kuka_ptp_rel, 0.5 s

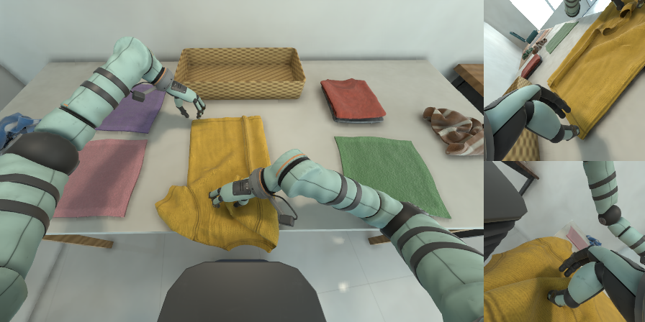R joints 46 34 -46 130 82 -77 12, 336 37 27, 0 24 -97, 0 97 24, 35, tips 12 15 104, 18 63 105, 3 64 105. L joints 74 43 -39 62 126 -98 -34, 626 162 53, 0 0 -100, 0 100 0, 24, tips 13 -21 105, 18 -58 105, 3 -58 105. Torso joints 154. Base. Head 0 45. Camera 200 0 468, 51 0 -86, 0 -100 0

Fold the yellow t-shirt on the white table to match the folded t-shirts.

R: PTP_REL {A1 2.32, A2 -3.87, A3 -2.13, A4 -2.69, A5 -2.32, A6 -0.41, A7 2.10}
R: GRIP(35.4)
L: PTP_REL {A1 0.19, A2 -0.28, A3 -0.05, A4 -0.63, A5 -0.01, A6 -0.10, A7 -0.23}
L: GRIP(24.2)
